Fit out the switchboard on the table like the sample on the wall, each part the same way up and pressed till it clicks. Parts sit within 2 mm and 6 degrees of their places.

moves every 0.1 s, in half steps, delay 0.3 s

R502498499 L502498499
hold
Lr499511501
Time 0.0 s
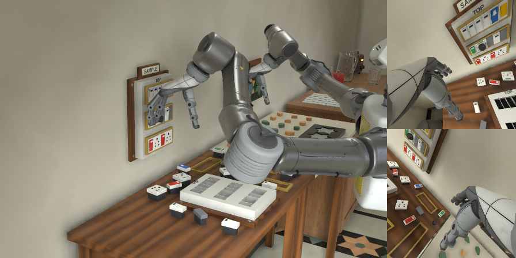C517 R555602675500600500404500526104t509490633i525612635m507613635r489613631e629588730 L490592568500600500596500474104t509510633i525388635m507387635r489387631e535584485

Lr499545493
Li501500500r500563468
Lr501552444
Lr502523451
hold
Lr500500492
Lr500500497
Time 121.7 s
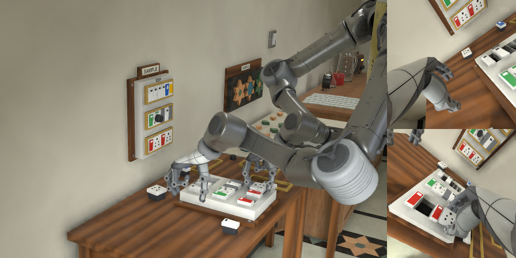C517 R554647587501600500414500551039t514521634i526576636m508576635r489547560e578577659 L501638549500600500589500454068t512491634i525407635m507407636r489456571e578587467

Rt501525494i499488497m499487496
Rt500509499i500496499m499496499
R502496501t500499500i500501500m500501500
hold
R502496501i499501500
R502496501t500500499i500501500m500501500
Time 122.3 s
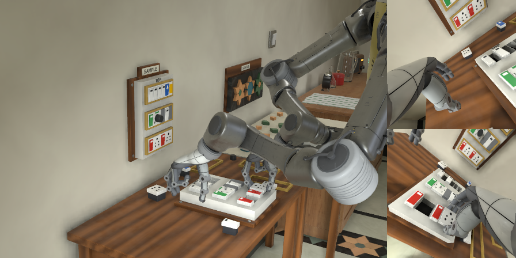C517 R554648587501600500414500551041t513519634i526576636m507576635r489547560e578577659 L501638549500600500589500454068t512491634i525407635m507407636r489456571e578587468

R501494502t500498500i500503500m500503500
R501488502t499495500i500507500m500507500r500499503
R502482501501502502500t499493500i500510500m500509500r500499505
R497474503501502504500t499493500i500511500m499510500r500499506
R490472507502500508500t499494500i500509500m499509500r500499506
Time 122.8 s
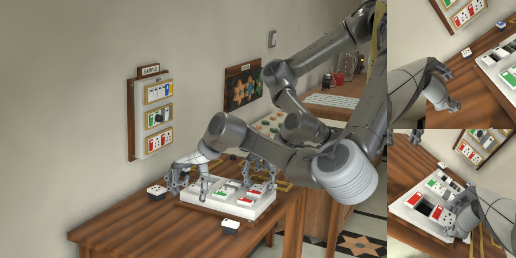C517 R554647587501600500414500551046t513517634i526579636m508580635r489547560e578577659 L501638549500600500589500454068t512491634i525407635m507407636r489456571e578587468

R474480516508498514500t500497500r500499505e485478500
R461492524513498521500r500498504e484478494
R466502521510498518500
R481510512505498511500
R493522506
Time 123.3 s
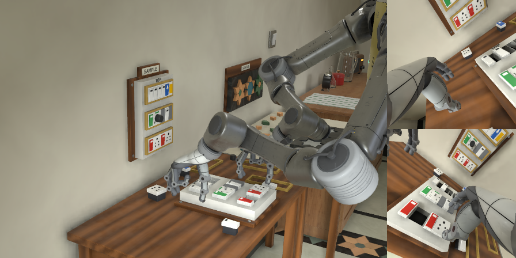C517 R549641589492600505414491551068t512509634i526593636m507593636r489545569e576574660 L501638549500600500589500454068t512491634i525407635m507407636r489456571e578587468

R501534502
R502530501
R502534501
R501534502503502503500
R499530502
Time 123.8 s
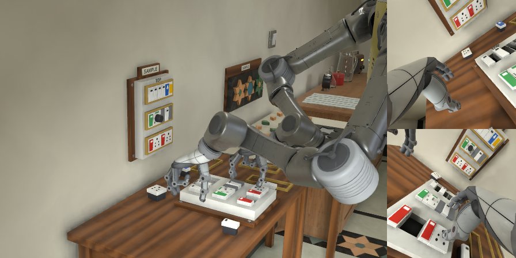C517 R545644591486599508414484549067t512510633i526593636m507593636r489543571e576573659 L501638549500600500589500454068t512491634i525407635m507407636r489456571e578587468

R499512502t499496502e497504489
R499494502t499495502e493496492
R501484502
R504478501
R507482502t500501500
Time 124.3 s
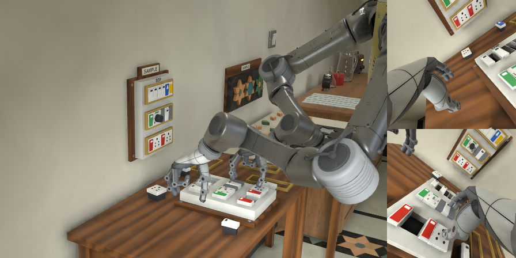C517 R545644592488599507414486549067t512510634i526593636m507593636r489543571e575573660 L501638550500600500589500454068t512491634i525407635m507407636r489456571e578587468

R505490503t500502499
hold
hold
hold
hold
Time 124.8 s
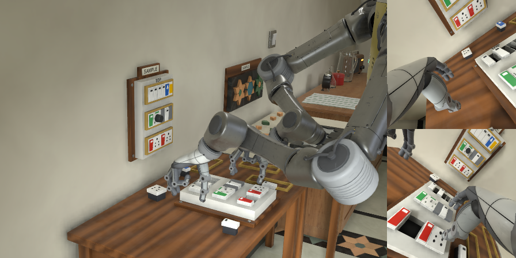C517 R545641592485599509415483550069t512508634i526593636m507593636r489543571e575572659 L501638549500600500589500454068t512491634i525407635m507407636r489456571e578587467

R511498509500494500500 L514498511
R521500521499486498500 L527498521
R537500541497472497500e502470562 L548498542
R555498559496460495500e505454586 L566498560
R571498577498446494500e513436607 L584498577
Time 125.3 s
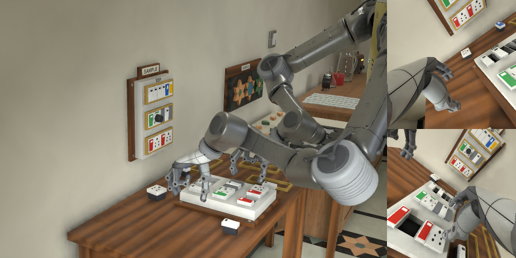C517 R546641593485599508413483547069t512508634i526593636m507593636r489543571e575572660 L502638551500600500589500454068t512491634i525407635m507407636r489456571e578587468

R580500587500436492500e529428623 L594498584
R586500591499432490500e566442643 L599500587
R586500591498432488500e608456658 L599500587
R588498591501430489500e637454657 L599498585
R587498589502430491500e645446634 L599498585
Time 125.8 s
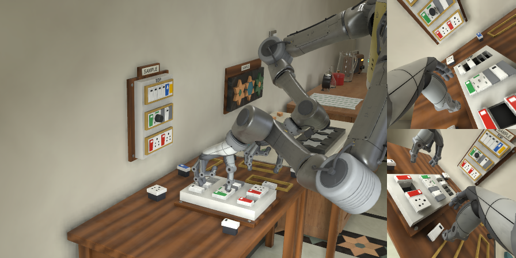C517 R562641610488599501401488503069t512508634i526593636m507593636r489543571e578559684 L522638569500600500589500454068t512491634i525407635m507407636r489456571e583597477

R585500587502432491500e637434607 L599500585
R579500583502436491500e613426579 L596500584
R567500570502448493500 L590500577
R552500553503460495500 L581500570e525522570
R533500534503474495500 L561506551
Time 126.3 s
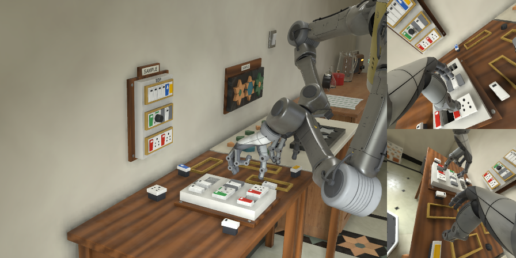C517 R585641634497600499417496444069t512508634i526593636m507593636r489543571e611546720 L549638592499600500589500454068t512491634i525407635m507407636r489456571e592610495

R517502516501486498500 L539510532
R506506505 L521514515
R502508499 L509514503
R501508498 L502514499
R501506498 L501512498
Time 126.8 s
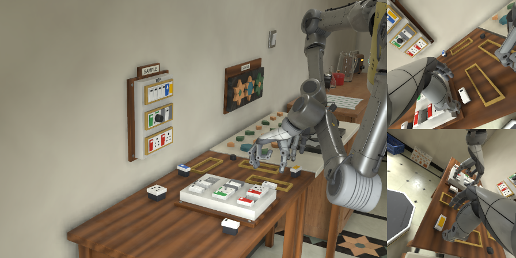C517 R595642645499600500436499424069t512508634i526593636m507593636r489543571e625535728 L565640607500600500589500454068t512491634i525407635m507407636r489456571e599615511

L501508496
L501506498
hold
hold
hold
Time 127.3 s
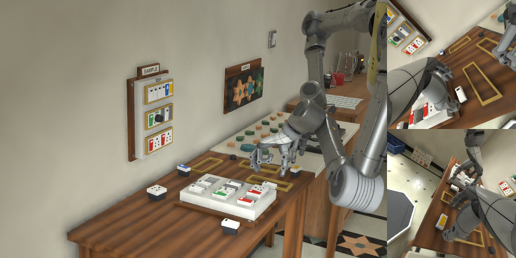C517 R595643645500600500436500424069t512508634i526593636m507593636r489543571e625537728 L566643607500600500589500454068t512491634i525407635m507407636r489456571e601616511

hold
hold
R501500496 L498498494
R500500494
L501500496
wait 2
L501498498
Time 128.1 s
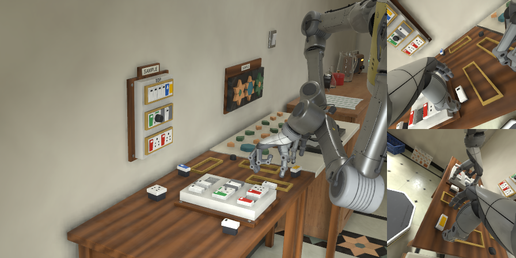C517 R595644644500600500436500424069t512508634i526593636m507593636r489543571e625537728 L565643607500600500589500454068t512491634i525407635m507407636r489456571e601616511

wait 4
L501506498500498500500t500501500i500501500m500501500
L503516497t500498500i500505500m500505500
L503530497t500497500
L501538498i500505500m500505500
L501534498t501497500i500505500m500505500e500498492
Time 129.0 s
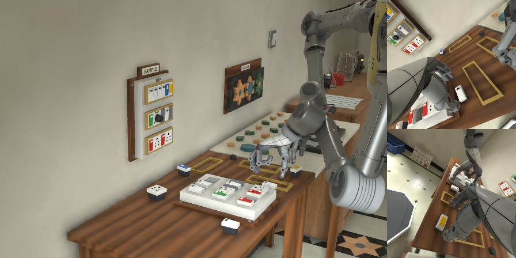C517 R595644644500600500436500424069t512508634i526593636m507593636r489543571e625537728 L565644607500600500589500454068t512491634i525407635m507407636r489456571e601616511

L501526498t501497500i500505500m500505500
L501516498t501497500i500505500m500506500
L501508498t501496500i500505500m500506500
Lt501496500i500505500m500506500
L501500498t501496500i500505500m500506500
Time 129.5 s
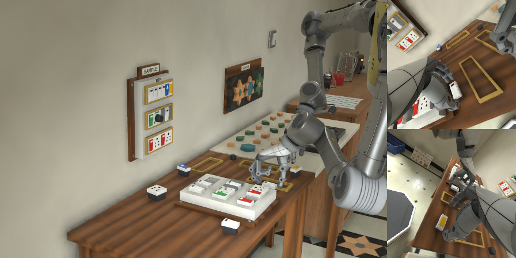C517 R595644644500600500436500424069t512508634i526593636m507593636r489543571e625537728 L566653607500600500589500454055t512487634i525416635m507416636r489456571e602616509

Lt501495500i500505500m500506500
Lt501495500i500505500m500506500
Lt500500499i500505500m500500499
Lt501488498i500504499m500506498r500500499
L501496498t502475495i499509498m500511496r500500497
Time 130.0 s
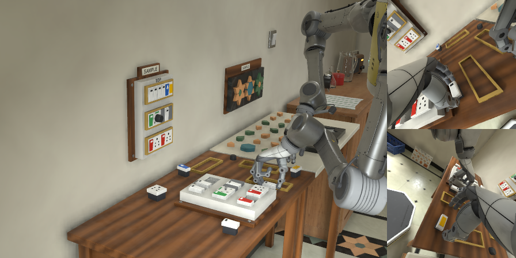C517 R595644644500600500436500424069t512508634i526593636m507593636r489543571e625537728 L566654607500600500589500454043t513482634i525423636m507424636r489456571e603616509

L501492498t503465491i498513496m499516494
L501486498t503467492i498514496r500500497
L501482498t503467491i498516495m499518493r500500497
L501480498t503467491r500500497
L502484499t503467491i499516496m500517494r500500497
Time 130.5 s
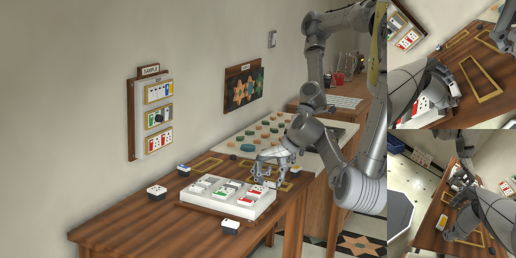C517 R595644644500600500436500424069t512508634i526593636m507593636r489543571e625537728 L566653607500600500589500454039t514480634i525425635m507425635r489456568e603616509

L501490498t503467491i499515496r500499497
Lt503466491r500499497
Lt503467491r500499497
Lt503467491
L499498498t503467491r499499499
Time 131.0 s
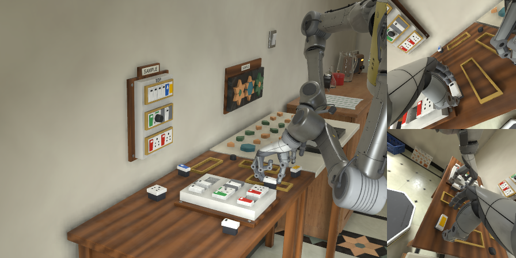C517 R595644644500600500436500424069t512508634i526593636m507593636r489543571e625537728 L566649607500600500589500454039t513480634i526425635m508425635r489455563e603616509

L491492497t503467491r499498499
L477486494t503467491
L453474491t503467491e460490498
L430462490502502499500t503467491
L408456486502504499500t503467491
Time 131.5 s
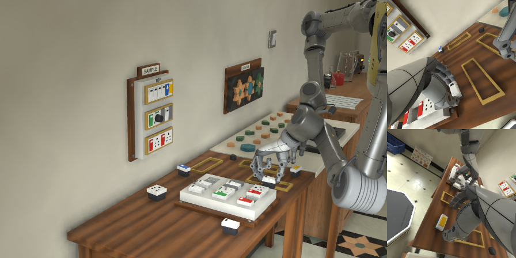C517 R595644644500600500436500424069t512508634i526593636m507593636r489543571e625537728 L564648606500600500589500454039t513480634i526425635m508425635r489453560e602616509

L394458482500504500500t503467491
L388468481500504500500t503467491e424466491
L388480481501504502500t503467491e428462488
L392488482502504501500t503467491
L405494483t503467491
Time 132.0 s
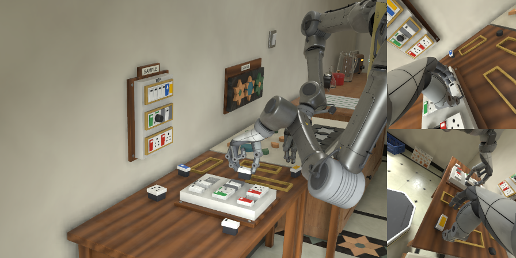C517 R595644644500600500436500424069t512508634i526593636m507593636r489543571e625537728 L541639603501600500588499452039t513480634i526425635m508425635r488453560e588611508

L427498486501502502500t503467491
L451500490t503467491
L474502495t503467491
L491506497t503467491
L499506498t503467491
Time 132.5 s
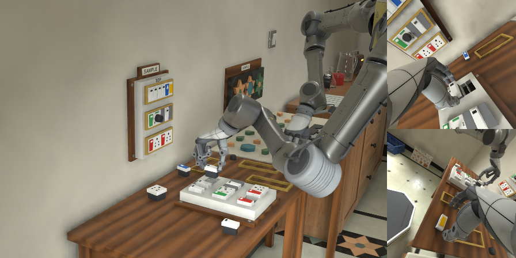C517 R595644644500600500436500424069t512508634i526593636m507593636r489543571e625537728 L516637600500600500586500449039t513480634i526425635m508425635r488453560e573602506

L503502497t504467491
Lt504467491
Lt504467491
Lt504467491
L501500498t504467491
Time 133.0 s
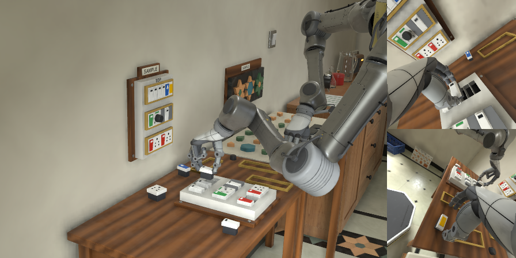C517 R595644644500600500436500424069t512508634i526593636m507593636r489543571e625537728 L514638599500600501586500449039t513480634i526425635m508425635r488453560e571602506

L501504498t504467491
L501510498t504467491
L502512499t504467491
L501514498t504467491
L501514498t504467491
L501516498t504467491
L501518498t504467491
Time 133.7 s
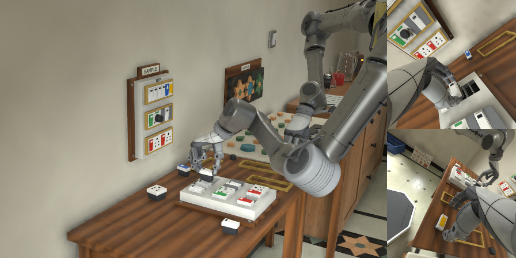C517 R595644644500600500436500424069t512508634i526593636m507593636r489543571e625537728 L514640599500600501586500449039t513480634i526425635m508425635r488453560e572602506

L501520498t504467491
L501518498t504467491
L501514498t504466491
Lt504466491
Lt504466491
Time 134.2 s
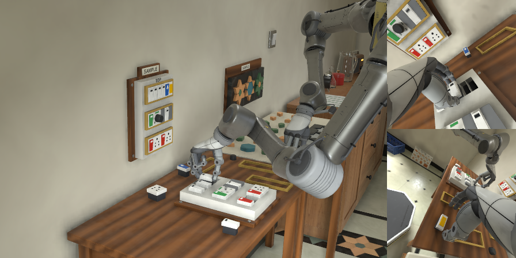C517 R595644644500600500436500424069t512508634i526593636m507593636r489543571e625537728 L514645600500600501586500449039t513481634i526425635m508425635r488453560e574603506

Lt504466491
Rt500502500m500498500 Lt503474494i499511497m499512496
R500506500t501505500i500497500m500495500 Lt501491499i499504499m500504499
R500516500 L501500498t500501500i500499500m501500500
R499528498t501505500i500497500m500495500 L501498498m500499500
R501538498t501504500i500496500m500495500 Li500499500
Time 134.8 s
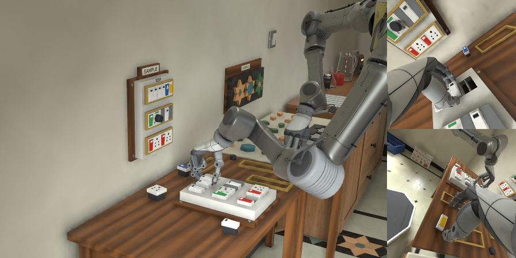C517 R595644644500600500436500424068t512509634i526593636m507593636r489543571e625537728 L514647600500600501586500449039t513481634i526425635m508425635r488453560e574604507

R501534498t501504500m500495500 L501496496t500500499i500499500m500499500
R503526497502500499500t501504500i500496500m500495500 L501494496t500502500i500497500m500497500e491494497
R501516498t501504500i500495499m500495499 L501490498t499505500i500493500m500491500r500502503
R501508498i500495499m500495499 L499482498t499506500i500490500m499489499r500501505
Rt501504500i500495500m500495500 L496472501502500501500t499507500i500489500m499489500r500501506
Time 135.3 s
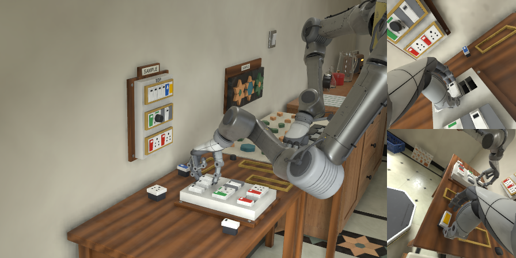C517 R595651644500600500436500424054t513516634i526588636m507585636r489543571e626544727 L514647600500600501586500449044t513483634i526423635m508423636r488453560e574604507

Ri500496500m500496500 L492468507504500505500t499506500i500490500m499491500r501501506
Rt500499500i500496500m500501500 L477476515507500515500t500503500m500495500r501501505
Ri500495500 L465488523511500522500r500502504
L470500519510500518500t500499500r500501503
Rt500501500i499500500 L483508511508500512500
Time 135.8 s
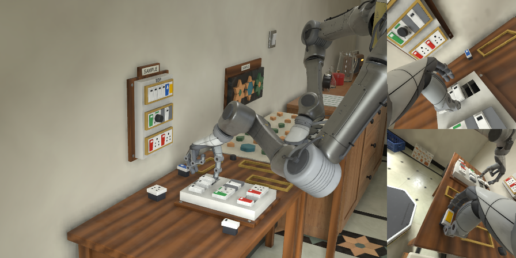C517 R595654644500600500436500423044t514520634i526581635m507579635r489543571e626546726 L513642600498600502586502450066t512491634i526410635m507409636r489455567e572602506

R501496498t501514498i499496499m500494499r500500499 L493520504
R501492498t502525495i499490498m500489497r500500497 L498530501
R499486498t503531491i499484496m500485495 L501532498
R498482499t502529492r500500497 L501536496
R498482499t502530491i498483495m499484495r500500497e492482502 L499536496
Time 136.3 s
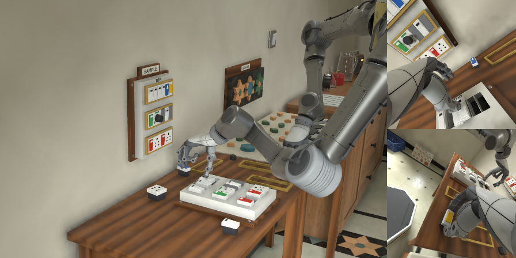C517 R595654644500600500436500424041t514521634i525578635m507578635r489543570e626545726 L506642605485599509585517450069t512492634i526407635m507407635r489456571e574604509

R498484499t502530492i497483496r500500497e492484502 L499522496
Rt502527493i498485496m499486496r500500497e496492501 L500508494
R499496498t501521495i498488497m500490497r500501497 L500492494
Rt501522495r500501497 L501480496t500499501
Rt501522495i498488498 L503474497e496494493
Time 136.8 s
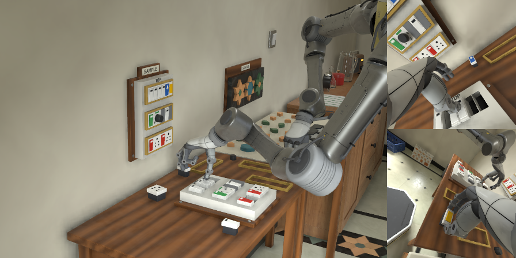C517 R595650644500600500436500424039t514522634i526577635m506577635r489543566e625542727 L506644605487599508585515450070t512492633i526407635m507407635r489456571e574604510

Rt501522495r500501498
Rt501522495 L503492497
Rt501522495r500501499 Lt500501499
Rt501522495r500502499
R499498496t501522495 L499498498
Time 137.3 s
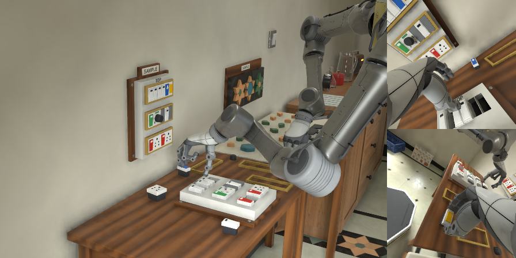C517 R595650644500600500436500424039t514522634i526577635m506577635r489545562e625542727 L505640605485599509585517450068t512491635i526407635m507407635r489456571e573603509

R489490493500506500500t501522495 L497498497500506500500
R475482485500514500500t501522495 L494498493498516501500
R448470474500526500500t501522495 L487498491494532500500
R426458462500538500500t500522495e434492476 L478498490489546499500
R405458453500550500500t501524494i499488497e418500464 L469500486488560502500
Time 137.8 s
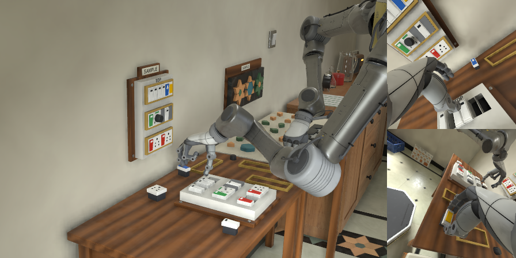C517 R594649644500600500434500425039t514522634i526577636m506577635r489547560e624541727 L505640605485599509584517449069t512492634i526407635m507407635r489456571e573603508

R390466447501560502500t501527493i499486496m500488496e412520449 L461498482488570502500
R387478444501566502500t501530492i498485496m500487496e410538435 L456496478487574504500
R389488444501568502500t501531491i498484496m500486496e411546426 L451496475487574506500
R395494448501566502500t501531491e418546420 L449496476489568505500
R402496452502560501500t501531491e425542418 L446492474492562507500e425380537
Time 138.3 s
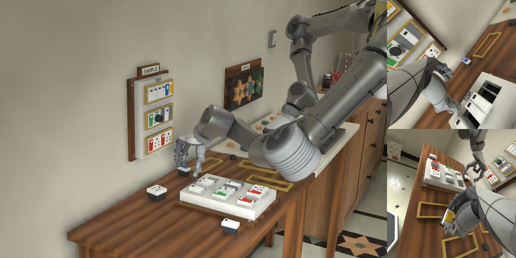C517 R572640634501600499411500455039t514522634i526577635m507577635r489547560e607542719 L499641603487599505552511415069t512492634i526407635m507407635r489456571e555586499

R404496452502558501500t501531491m499486495e432540414 L451492475492562509500e452422548
R402496452501558504500t501531491e437538408 L459494481493564511500
R402496452501556504500t501531491e443534407 L469494486495564510500
R409498454501550502500t501531491e451530406 L473494487495564510500
R424498462501542502500t501531491e461522418 L478496488497560509500
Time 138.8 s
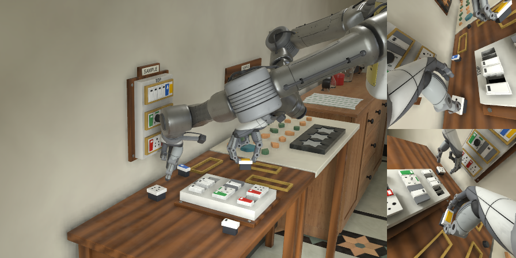C517 R544639621502600499401502512039t514522634i527577635m507577635r489547560e586553698 L484641596482598504492502400069t512492634i526407635m507407635r489456571e535556503

R446496474501528504500t501531491 L485496492498548509500
R469496486501516504500t501531491 L493500496498532507500
R488496495t501529492i497485496m500487496 L499502498499516502500
Rt500521495i498489497m500491497 L504506499
Rt500522495 L504508501
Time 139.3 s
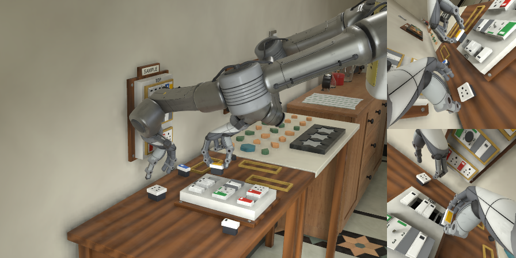C517 R522639610501600499414501550038t514522634i527577635m506577635r489547560e574559677 L476641593477596513442497419069t512492634i526407635m507407635r489456571e533557516

Rt500522495 L502510501
Rt500522495 L502508499
Rt500522495 L504504499
Rt500522495
Rt499522495
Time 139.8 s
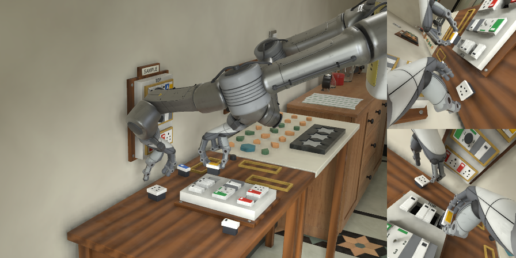C517 R520639610500600499415500553039t514522634i526577635m506577635r489547560e574560675 L476643593477596514436496423069t512492634i526407635m507407635r489456571e533558521

Rt499522495
Rt499522495
Rt499522495
Rt499522495
R503498503t499522495 L505496503
Rt499522495
Rt499522495 L505496503
Rt499522495
Rt499522495
